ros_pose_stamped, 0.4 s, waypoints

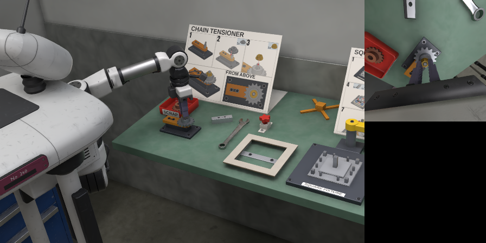R 769 139 86, 1 1 -100, -46 -89 -1, 16. Base. Camera -322 -1034 1000, 58 63 -51, 68 -72 -12
pose: {position: {x: 0.7687, y: 0.1388, z: 0.0863}, orientation: {x: -0.972, y: 0.235, z: -0.002, w: 0.004}}
gripper: {position: 0.0160}
base: {forward: 0.0000, left: 0.0000, turn_left: 0.000}

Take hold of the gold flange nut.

pose: {position: {x: 0.7691, y: 0.1378, z: 0.0863}, orientation: {x: -0.782, y: 0.623, z: 0.003, w: 0.003}}
gripper: {position: 0.0000}
base: {forward: -0.0001, left: 0.0000, turn_left: 0.000}
